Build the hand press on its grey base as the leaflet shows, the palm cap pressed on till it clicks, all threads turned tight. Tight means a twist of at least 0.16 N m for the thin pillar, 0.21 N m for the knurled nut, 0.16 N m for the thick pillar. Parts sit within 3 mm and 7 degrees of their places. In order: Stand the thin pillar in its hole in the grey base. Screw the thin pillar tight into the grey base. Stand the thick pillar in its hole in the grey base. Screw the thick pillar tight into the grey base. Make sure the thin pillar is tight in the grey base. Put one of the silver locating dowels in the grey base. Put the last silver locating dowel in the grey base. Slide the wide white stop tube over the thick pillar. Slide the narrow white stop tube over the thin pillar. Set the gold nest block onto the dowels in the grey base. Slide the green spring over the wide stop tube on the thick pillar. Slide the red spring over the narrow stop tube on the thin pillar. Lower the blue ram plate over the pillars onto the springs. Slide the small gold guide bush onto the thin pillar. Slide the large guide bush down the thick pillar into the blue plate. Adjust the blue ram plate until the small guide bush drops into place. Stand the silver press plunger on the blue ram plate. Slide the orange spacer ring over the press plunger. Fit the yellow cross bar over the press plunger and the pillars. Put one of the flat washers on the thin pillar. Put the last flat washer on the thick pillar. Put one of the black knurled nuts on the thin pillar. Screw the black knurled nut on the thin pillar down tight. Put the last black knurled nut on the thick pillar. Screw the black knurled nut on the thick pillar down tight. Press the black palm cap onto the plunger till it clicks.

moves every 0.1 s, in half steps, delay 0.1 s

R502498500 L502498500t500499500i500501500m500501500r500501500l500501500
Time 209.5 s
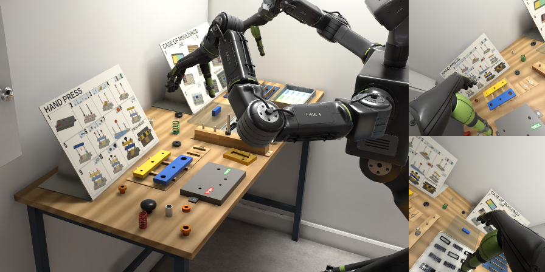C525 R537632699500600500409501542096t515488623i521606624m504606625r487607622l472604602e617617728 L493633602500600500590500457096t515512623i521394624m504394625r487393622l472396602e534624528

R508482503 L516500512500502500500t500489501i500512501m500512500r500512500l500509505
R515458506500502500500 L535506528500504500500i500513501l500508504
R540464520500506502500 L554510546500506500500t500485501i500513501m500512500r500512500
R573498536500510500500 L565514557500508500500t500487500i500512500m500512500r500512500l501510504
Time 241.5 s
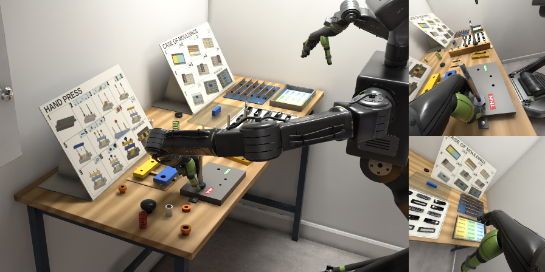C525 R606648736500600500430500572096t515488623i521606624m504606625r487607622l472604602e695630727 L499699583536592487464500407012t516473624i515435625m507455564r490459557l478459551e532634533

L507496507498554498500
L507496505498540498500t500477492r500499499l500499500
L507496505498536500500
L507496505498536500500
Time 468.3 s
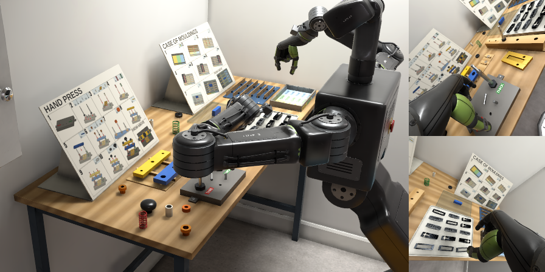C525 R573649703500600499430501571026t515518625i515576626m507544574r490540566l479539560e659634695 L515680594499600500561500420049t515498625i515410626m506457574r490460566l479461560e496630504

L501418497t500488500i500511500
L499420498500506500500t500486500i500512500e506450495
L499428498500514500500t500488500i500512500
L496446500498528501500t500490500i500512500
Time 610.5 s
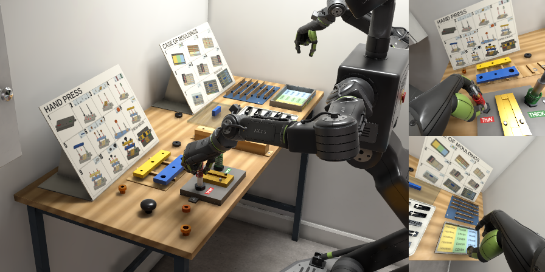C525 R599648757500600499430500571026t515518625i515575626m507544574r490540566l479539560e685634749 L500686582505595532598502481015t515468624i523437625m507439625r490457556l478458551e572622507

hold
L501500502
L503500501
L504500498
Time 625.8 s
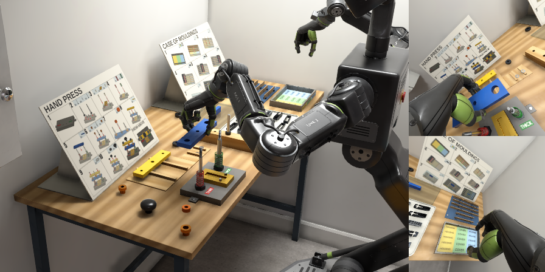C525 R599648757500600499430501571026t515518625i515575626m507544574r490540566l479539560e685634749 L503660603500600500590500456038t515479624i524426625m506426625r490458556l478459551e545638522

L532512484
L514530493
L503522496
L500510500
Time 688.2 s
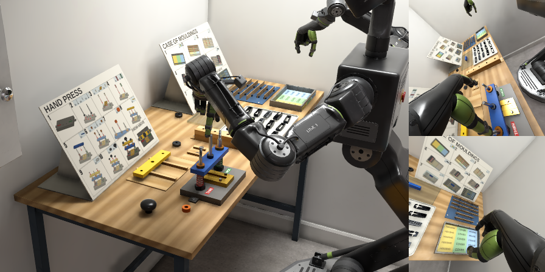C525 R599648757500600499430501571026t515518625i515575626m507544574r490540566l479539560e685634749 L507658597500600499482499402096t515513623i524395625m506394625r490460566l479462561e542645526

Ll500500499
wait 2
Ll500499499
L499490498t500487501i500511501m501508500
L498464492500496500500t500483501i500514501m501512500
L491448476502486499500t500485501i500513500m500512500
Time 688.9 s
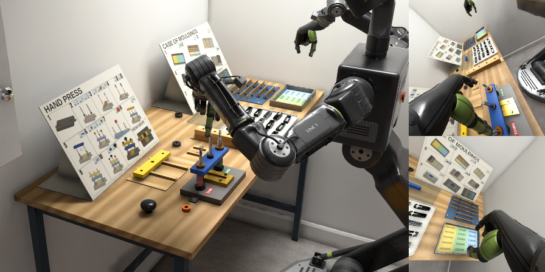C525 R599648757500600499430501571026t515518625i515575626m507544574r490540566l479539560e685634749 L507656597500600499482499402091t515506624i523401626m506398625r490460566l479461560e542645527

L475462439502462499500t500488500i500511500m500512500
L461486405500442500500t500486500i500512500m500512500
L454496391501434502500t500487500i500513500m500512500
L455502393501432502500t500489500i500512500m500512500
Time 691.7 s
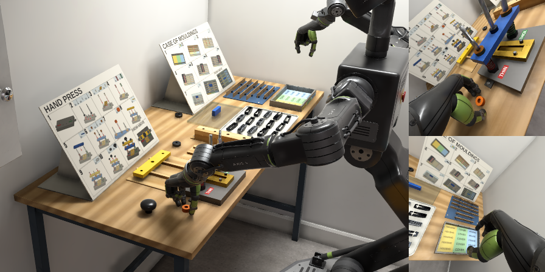C525 R599648757500600499430500571026t515518625i515575626m507544574r490540566l479539560e685634749 L491703561500600500557500418038t515480624i523427625m506427625r490460566l479461559e565626509

hold
Lt500495500i500504500m500504500
hold
Li500504500m500504500
Lt500496500i500504500m500504500
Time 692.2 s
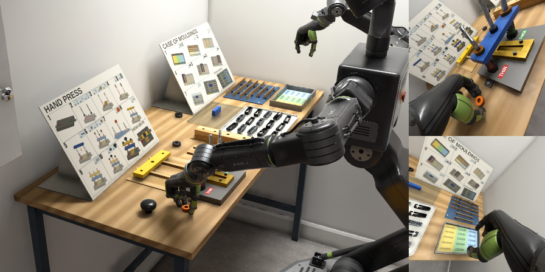C525 R599648757500600499430500571026t515518625i515575626m507544574r490540566l479539560e685634749 L491703561500600500557500418029t515475624i523431625m506431625r490460566l479461559e565626509

Li500504500m500504500
Lt500497500i500504500m500504500
Lt500496500i500504500m500504500
Li500504500m500504500
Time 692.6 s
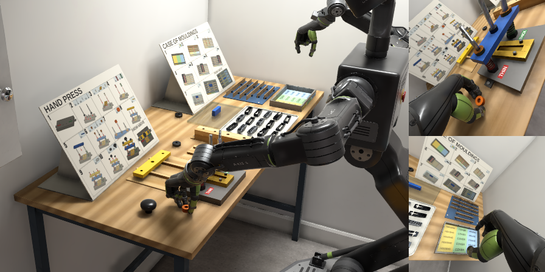C525 R599648757500600499430500571026t515518625i515575626m507544574r490540566l479539560e685634749 L491703561500600500557500418021t515472624i523435625m506435625r490460566l479461559e565626509

Lt500496500i500504500m500504500
Lt500501500i501500500m500504500
Lt500497499i500501500m500501500r500500499
Lt501492498i499503499m500502499r500500497l500500498
Lm500501499
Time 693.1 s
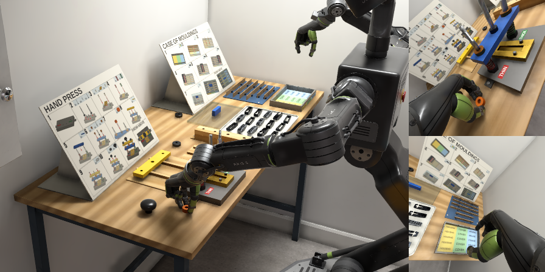C525 R599648757500600499430500571026t515518625i515575626m507544574r490540566l479539560e685634749 L491703561500600500557500418019t515471624i524437626m506438625r490460566l479461559e565626509

Lt500493499m500502499r500500497l500500497
Lr500500497
Li500504499m500503499r500500497l500500498
Lr500500497l500499498
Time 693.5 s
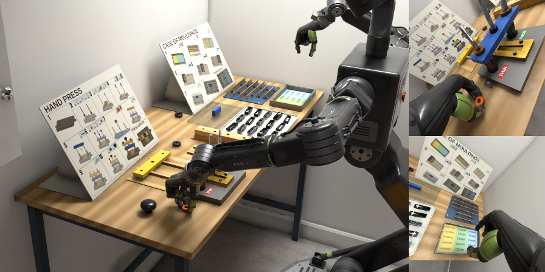C525 R599648757500600499430500571026t515518625i515575626m507544574r490540566l479539560e685634749 L491703561500600500557500418017t515470624i523437625m506437625r490460562l479461556e565626509

L499494503r500499498l500499498
L501484502r500499498l500499498
L500468500t500493498l500499498
L500456500r500499498
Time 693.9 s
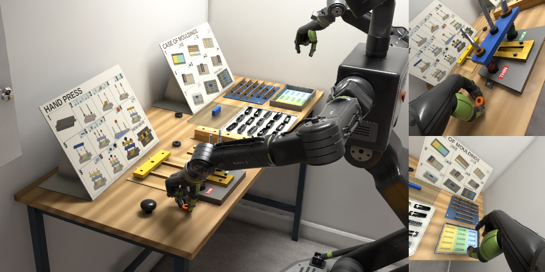C525 R599648757500600499430500571026t515518625i515575626m507544574r490540566l479539560e685634749 L492701561500600500557499418017t515470625i524437625m507437625r490459559l478459554e566625509

L501436502t501493498
L501414502m500504499
L503396507t501493498r499499499l500500499
L509388518
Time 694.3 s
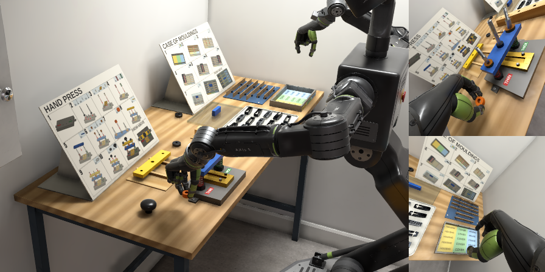C525 R599648757500600499430500571026t515518625i515575626m507544574r490540566l479539560e685634749 L491686561500600500557500418017t515470624i524437625m507437625r490458558l478459552e569620508

L519396540500502500500t501492498i499504499
L530416568m499504498r500499499
L538432588
L541440595
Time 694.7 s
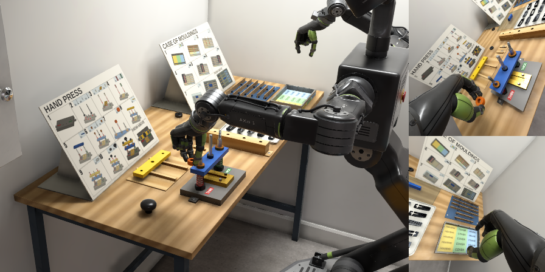C525 R599648757500600499430500571026t515518625i515575626m507544574r490540566l479539560e685634749 L496666572500600499556500417017t515470624i524437625m506438625r490457557l478459552e569620508

L542444597
L542446597
L535468581
L522508554
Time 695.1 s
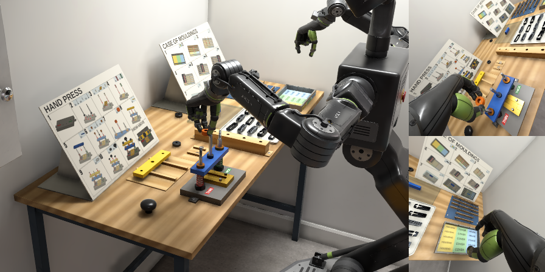C525 R599648757500600499430500572026t515518625i515575626m507544574r490540566l479539560e685634749 L505654592499600500556500417017t515470624i524437625m506438625r490457557l478459552e555634514

L512532530
L507530510
L503518501
L499508498
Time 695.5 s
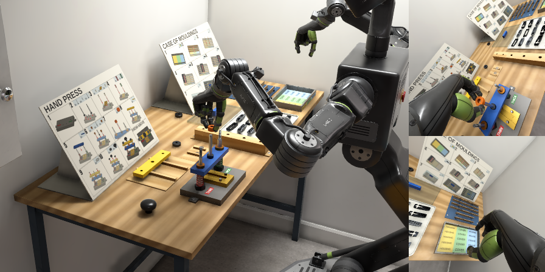C525 R599648757500600499430501571026t515518625i515575626m507544574r490540566l479539560e685634749 L508659597500600500556500417017t515470624i524437625m506438625r490457557l478459552e555635514

hold
hold
Lt499492498l500499499
hold
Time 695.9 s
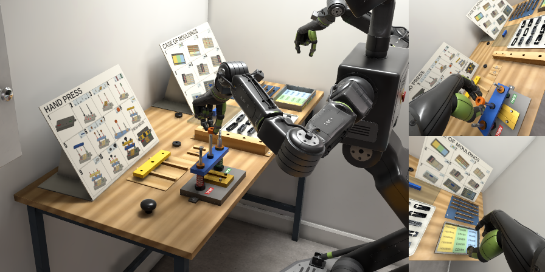C525 R599648757500600499430501571026t515518625i515575626m507544574r490540566l479539560e685634749 L508660597500600500556500417017t515470624i524437625m506438625r490457556l478459551e555635514

hold
hold
L498500501502500499500
L497500499505500497500
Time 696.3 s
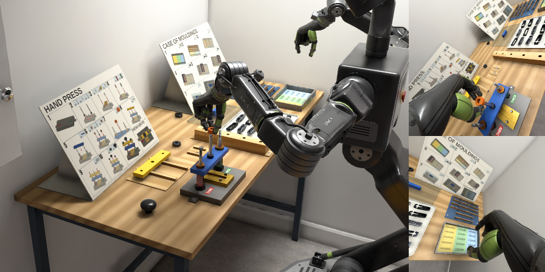C525 R599648757500600499430500571026t515518625i515575626m507544574r490540566l479539560e685634749 L508660597500600500556500417017t514469624i524438625m506438625r490457556l478458551e555635514

L497502499
L497506499503500501500
L498510501
L500512500
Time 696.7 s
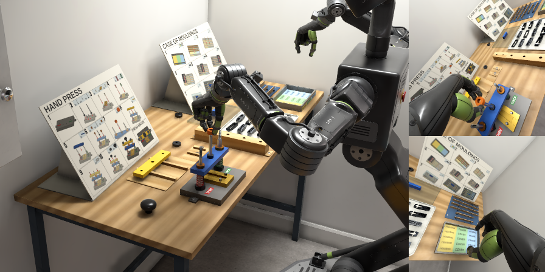C525 R599648757500600499430500571026t515518625i515575626m507544574r490540566l479539560e685634749 L507661597500600503556502417017t514469624i524438625m506438625r490457556l478458551e557633513

L500512500
L500510500
hold
hold
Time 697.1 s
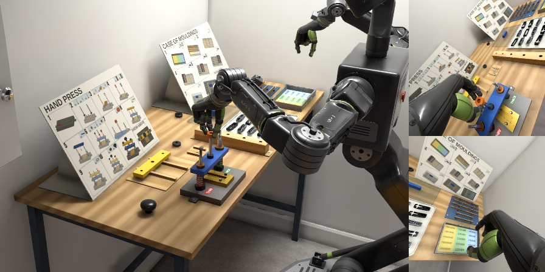C525 R599648757500600499430500571026t515518625i515575626m507544574r490540566l479539560e685634749 L507663597500600503556502417017t514469624i524438625m506438625r490457556l478458551e558632512

hold
L498514501
L497530499
L497544499
L500550500
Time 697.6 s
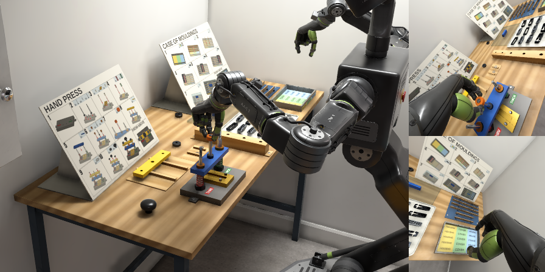C525 R599648757500600499430500571026t515518625i515575626m507544574r490540566l479539560e685634749 L507668597500600503556502417017t514469624i524438625m506438625r490457556l478458551e559631512

L498544501
L498534501t501492498r500500499
L497520499
hold
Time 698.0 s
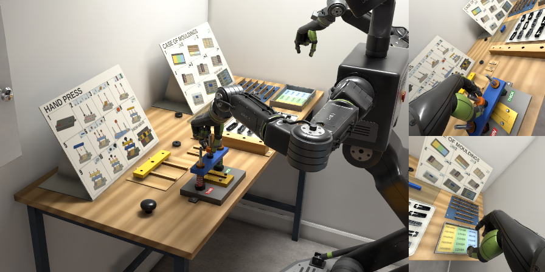C525 R599648757500600499430500571026t515518625i515575626m507544574r490540566l479539560e685634749 L507677597501600503556502417017t514469624i524438625m506438625r490457556l478458551e560630511

hold
hold
hold
L500500500
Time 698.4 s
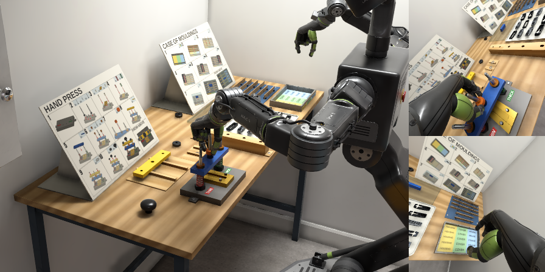C525 R599648757500600499430500571026t515518625i515575626m507544574r490540566l479539560e685634749 L507677597500600503556502417017t515470624i524438625m506438625r490457556l478458551e560630511

L501504502
L500508500501500497500
L498508501
L498506501
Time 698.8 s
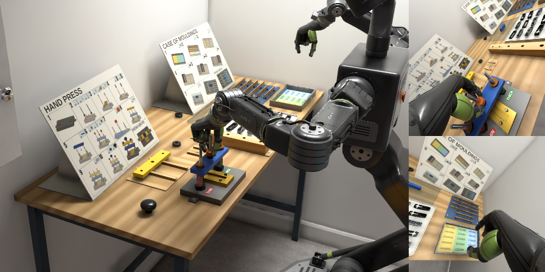C525 R599648757500600499430500571026t515518625i515575626m507544574r490540566l479539560e685634749 L507678598501600503556502417017t515470624i524438625m506438625r490457556l478458551e560631511

L500500500
hold
L498500501
hold
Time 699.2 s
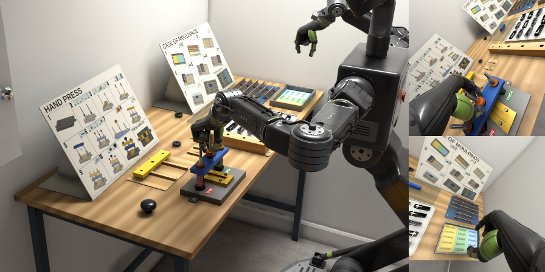C525 R599648757500600499430500571026t515518625i515575626m507544574r490540566l479539560e685634749 L507678598502600503556502417017t515470624i524438625m506438625r490457556l478458551e559631511

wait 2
Lt501493498m500503499
Lt500497499i500502499m500501499
Lt500501500i500499500m500499500
Lt500502500i500497500m500497500
Lt500504500i500495500m500495500
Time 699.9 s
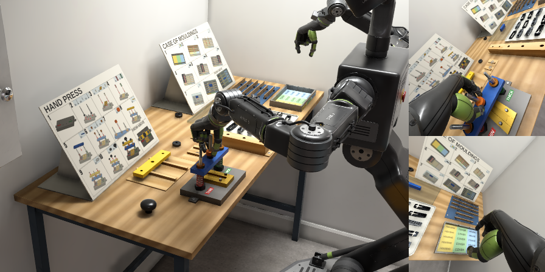C525 R599648757500600499430500571026t515518625i515575626m507544574r490540566l479539560e685634749 L507678598502600503556502417019t515471624i524437625m506437625r490457556l478458551e559631512

Lt500508500i500491500m500492500r500501502l500501501
Li500493500r500502506l501503503
Lt500504500r500501504l501503505
L500498500m500498501r500502504l501501506
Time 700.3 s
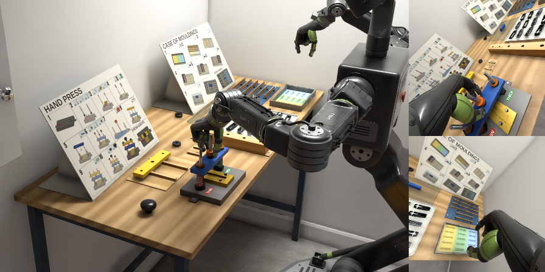C525 R599648757500600499430501571026t515518625i515575626m507544574r490540566l479539560e685634749 L507678598502600503556502417034t515478624i524429625m506429625r490459559l478460553e559631512

L500490500r500501505l501500504
L500478500l501501503
L500456500r500499503l500500502
L500432500r500500502l500500502
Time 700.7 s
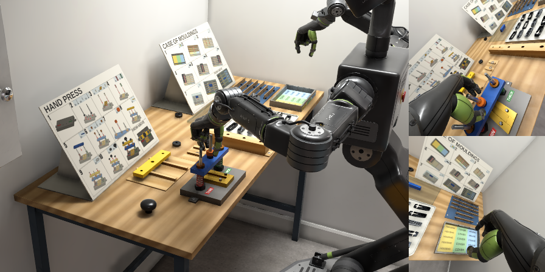C525 R599648757500600499430501571026t515518625i515575626m507544574r490540566l479539560e685634749 L507675598502600503556502417036t514479624i524428625m506428626r490460564l479461558e559631512

L502420499
L502422499r500500501
L502446499
L500476500
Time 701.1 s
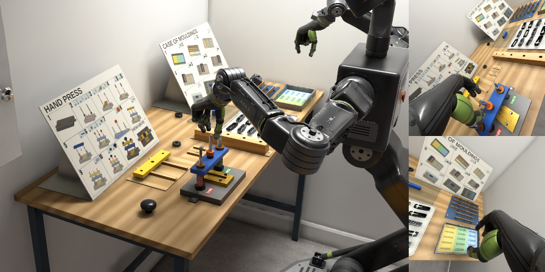C525 R599648757500600499430500571026t515518625i515575626m507544574r490540566l479539560e685634749 L507659598501600504556502417036t514479624i524428625m506428626r490460566l479461560e556634514

hold
hold
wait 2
L498500501
hold
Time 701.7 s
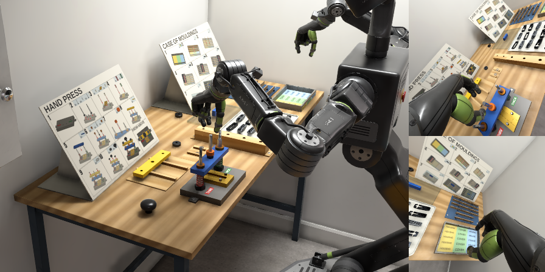C525 R599648757500600499430500571026t515518625i515575626m507544574r490540566l479539560e685634749 L507658597501600503556502417036t514479624i524428625m506428626r490460566l479461560e555635514

hold
L501474497
L501450488500494500500
L500456469498472501500
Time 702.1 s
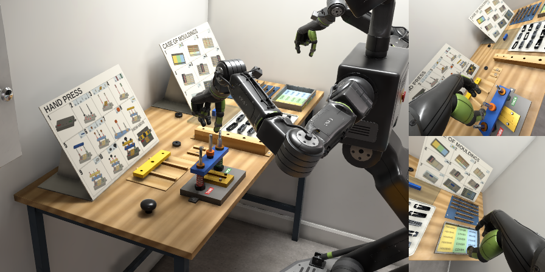C525 R599648757500600499430501571026t515518625i515575626m507544574r490540566l479539560e685634749 L507654597501600503557502418036t514479624i524428625m506428626r490460566l479461560e554636515

L502476448498448501500
L504488434498436501500
L504492429498436501500
L502494430497436499500e567436483
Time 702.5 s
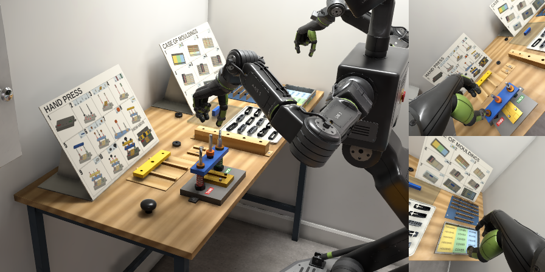C525 R599648757500600499430500571026t515518625i515575626m507544574r490540566l479539560e685634749 L507650586500600502583501444036t514479624i524428625m506428626r490460566l479461560e569619508

L499494434497436499500
L497496444497446499500
L499496456497460499500
L499498476499476498500
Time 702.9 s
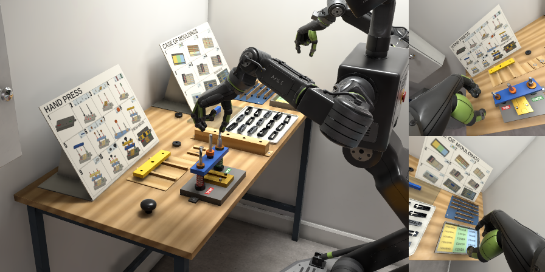C525 R599648757500600499430500571026t515518625i515575626m507544574r490540566l479539560e685634749 L508649572500600500599500483036t514479624i524428625m506428626r490460566l479461560e578611507

L498498492500492500500
hold
hold
hold
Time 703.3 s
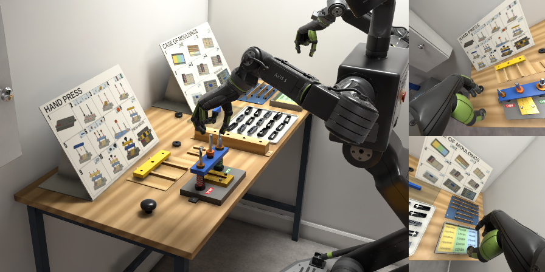C525 R599648757500600499430500571026t515518625i515575626m507544574r490540566l479539560e685634749 L507648570500600500599500490036t514479624i524428625m506428626r490460566l479461560e578610507

L500500500 B500506500
B500518501
B499530501
B499541501
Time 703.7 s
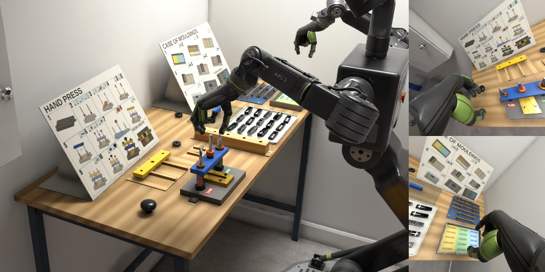C525 R596649752500600499430501571026t515518625i515575626m507544574r490540566l479539560e682634743 L505648565499600500599501490036t514479624i524428625m506428626r490460566l479461560e576610501

B499550501
B499557501
B499561502
B499561502
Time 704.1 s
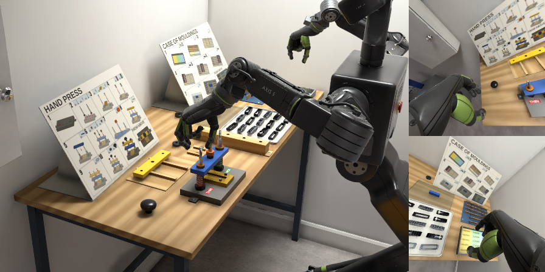C525 R586648730500600499430500571026t515518625i515575626m507544574r490540566l479539560e672634722 L495648542500600500599500490036t514479624i524428625m506428626r490460566l479461560e567610479

B499559502
B499555501
B499548501
B499538501
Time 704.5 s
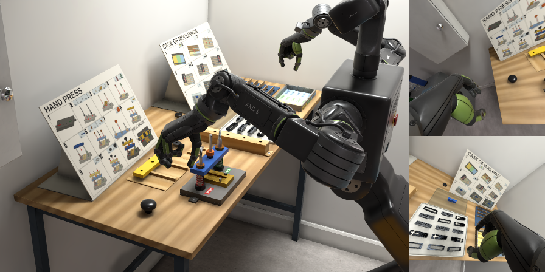C525 R575648707500600500429500571026t515518625i515575626m507544574r490540566l479539560e662634700 L486649519500600501600500490036t514479624i524428625m506428626r490460566l479461560e558610457

B499527501
B500514501
hold
hold
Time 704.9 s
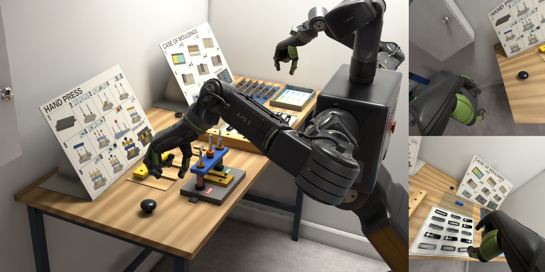C525 R572648701500600500429500571026t515518625i515575626m507544574r490540566l479539560e659634693 L483649512500600500600500491036t514479624i524428625m506428626r490460566l479461560e555610450

hold
hold
hold
hold
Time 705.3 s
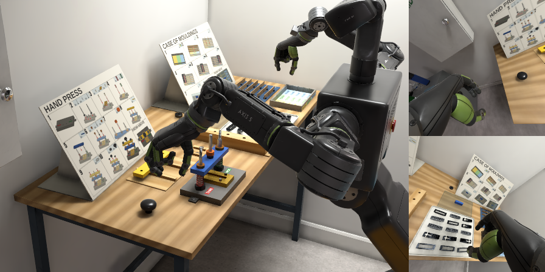C525 R572648701500600499429500571026t515518625i515575626m507544574r490540566l479539560e658634694 L483648513500600500600500491036t514479624i524428625m506428626r490460566l479461560e555610451

hold
hold
hold
Rt500497500i501504500m499499504
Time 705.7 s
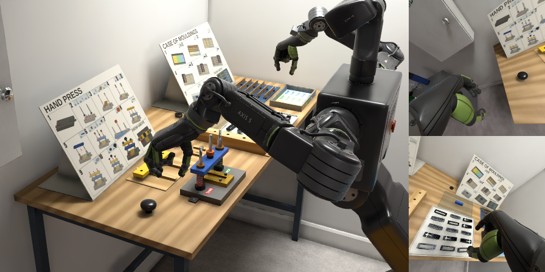C525 R572648701500600499429500571026t515518625i515575626m507544574r490540566l479539560e658634694 L483648513500600500600500491036t514479624i524428625m506428626r490460566l479461560e555610451

Rt500488501i503514501m499503521
Rt500477500i505524500m498525542
Rt500474499i507524499m500549544
Rt500481497i506514498m500558528
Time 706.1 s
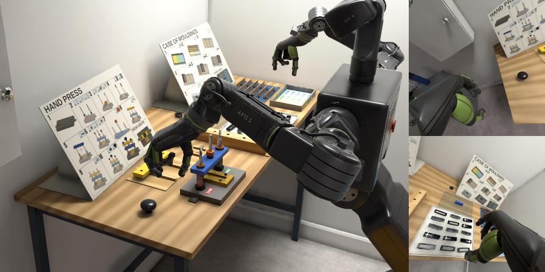C525 R572648701500600499429500571069t515498625i520598626m504565616r490540566l479539560e658634694 L483648513500600500600500491036t514479624i524428625m506428626r490460566l479461560e555610451

Ri504507498m502537509
Rm501519500
hold
Ri500501500
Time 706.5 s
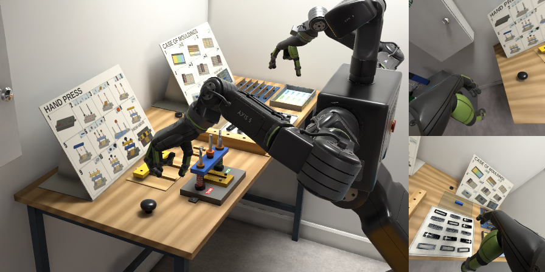C525 R572648701500600499429500571096t515488623i524605624m506605625r490540566l479539560e658634694 L483648513500600500600500491036t514479624i524428625m506428626r490460566l479461560e555610451

hold
hold
hold
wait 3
R474508481500498500500t500518501i500488501m500487500
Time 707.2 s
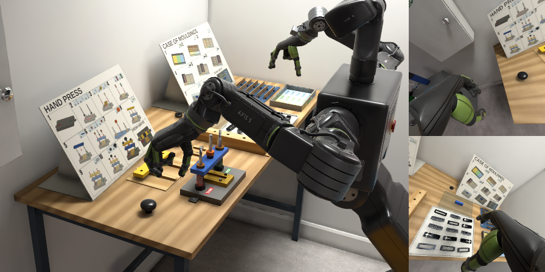C525 R572648701500600499429500571096t515488623i524606624m506606625r490540566l479539560e658634694 L483648513500600500600500491036t514479624i524428625m506428626r490460566l479461560e555610451

R447518461500496500500
R423524443500492500500t500516501i500487500m500487500
R411528436500492500500t500513500i500489499m500487500
R404532432500492500500t500508500i500488500m500488500
